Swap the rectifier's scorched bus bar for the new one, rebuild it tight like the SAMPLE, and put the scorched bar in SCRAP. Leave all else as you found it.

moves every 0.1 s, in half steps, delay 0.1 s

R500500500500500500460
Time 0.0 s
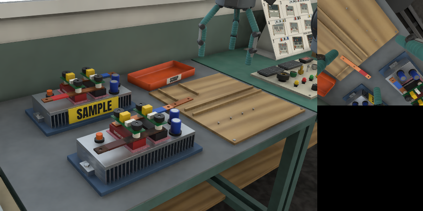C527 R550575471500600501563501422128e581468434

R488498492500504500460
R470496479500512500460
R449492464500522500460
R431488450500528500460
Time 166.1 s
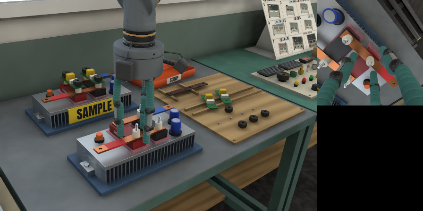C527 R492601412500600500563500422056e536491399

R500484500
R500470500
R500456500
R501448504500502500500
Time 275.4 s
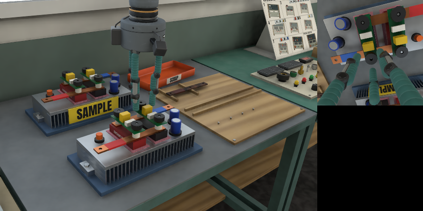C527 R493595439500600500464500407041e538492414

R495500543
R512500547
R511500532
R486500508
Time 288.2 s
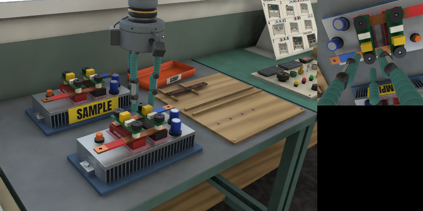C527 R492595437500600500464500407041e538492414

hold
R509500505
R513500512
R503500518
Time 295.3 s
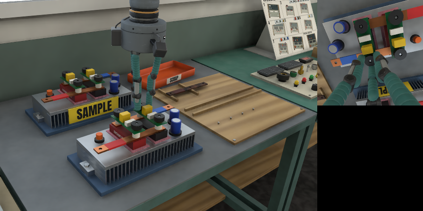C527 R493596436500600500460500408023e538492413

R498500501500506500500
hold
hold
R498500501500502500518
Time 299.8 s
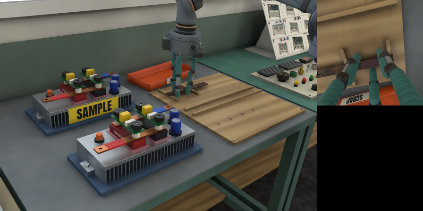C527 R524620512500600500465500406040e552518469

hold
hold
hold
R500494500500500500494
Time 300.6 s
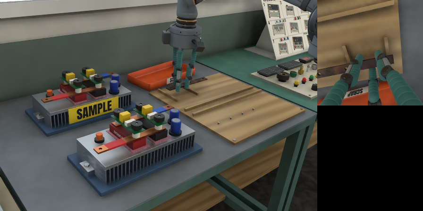C527 R524613513500600500465500406031e553513468

R469476557510496515500
R458488574514494520500
R453498583516494524500
R451502584517494526500
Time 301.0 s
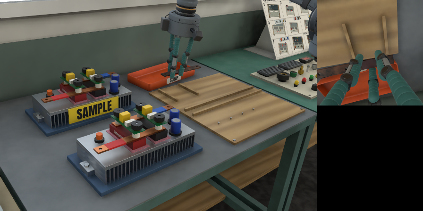C527 R518607524490599507468504405031e555513471

R455506582516494524500
R458508574515494522500
R466508561514496518500
R474506543510498515500
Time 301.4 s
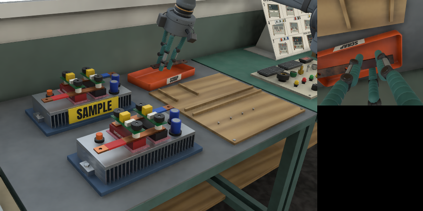C527 R509608540474595516471508405031e558524479

R485502523
hold
hold
hold
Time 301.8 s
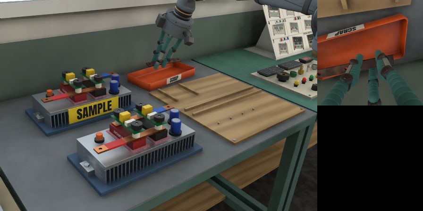C527 R506609546468592520472511405031e559528482

R501516502
R503534501
R503546501
R503544501
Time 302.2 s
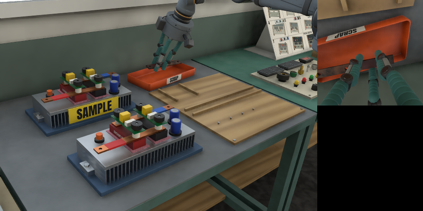C527 R506612546468592520472511405031e559530482

R503534501
R500520500
hold
R499502498
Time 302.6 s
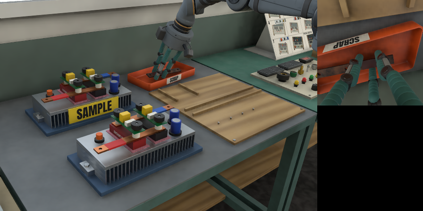C527 R506620547467592520472511405031e559535483

hold
hold
R500500500500498500511
hold
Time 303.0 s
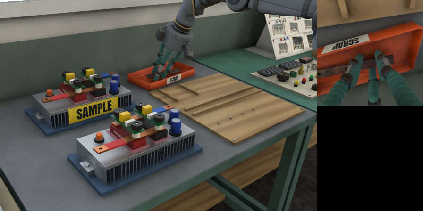C527 R506620546467592520472511405031e559536483

hold
hold
R503500501
R503488501
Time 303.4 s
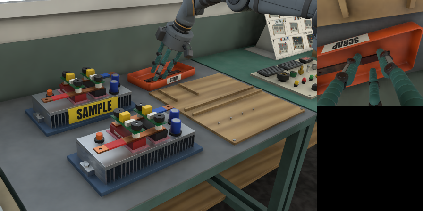C527 R506620546467592520472511405041e559536483

R500472500
R497454499
R501444497
R515436483498500494500
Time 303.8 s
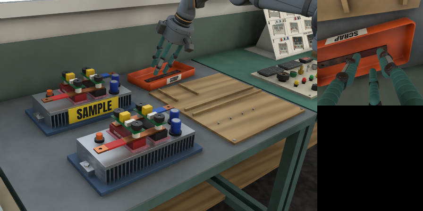C527 R506613546467592520472511405042e559531482

R529432465494502491500
R543434446492502486500
R553444434489500483500
R559452427488500481500
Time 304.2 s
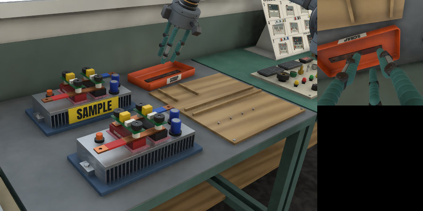C527 R513599538474595517472509404042e560516477

R565458425487502479500
R564460423487502479500
R564462423486500480500
R564466423485500478500
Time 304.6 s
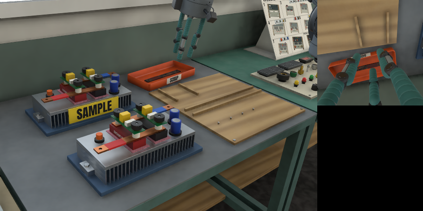C527 R526590522486599510472505404042e562500467

R562470428487500479500
R548478442489500483500
R535486458490502487500
R517494478
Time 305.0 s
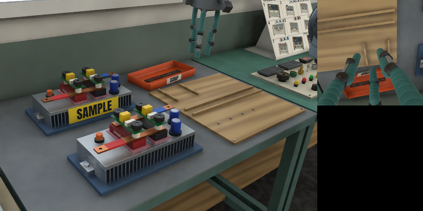C527 R537584508498600502472501404042e564490458

hold
hold
hold
hold
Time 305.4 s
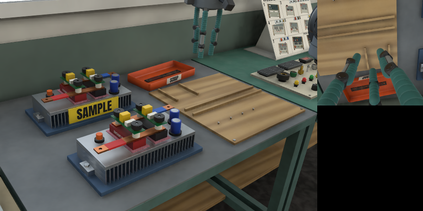C527 R539583507500600500472500404042e565489457

hold
hold
hold
hold
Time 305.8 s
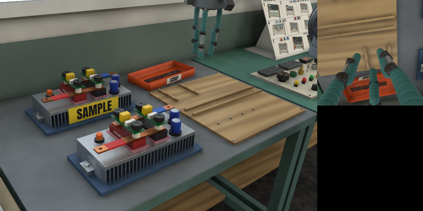C527 R539583507500600500472500404042e564489458

hold
hold
hold
hold
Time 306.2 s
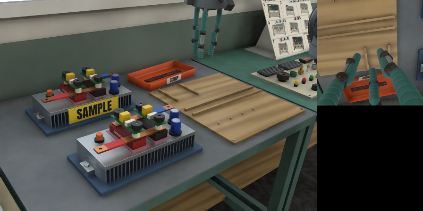C527 R539583507500600500472500404042e564489458

done
